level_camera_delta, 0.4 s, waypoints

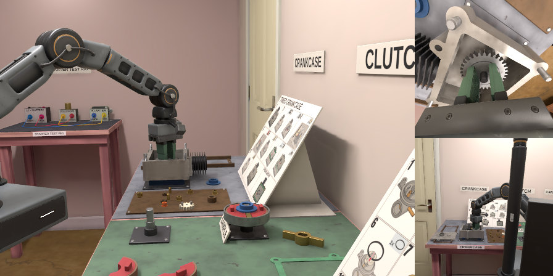R -134 269 1217, 0 100 0, -73 0 -68, 20. Base. Camera 354, 0 17 98, 100 2 0

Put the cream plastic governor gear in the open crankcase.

R501480497500499500500
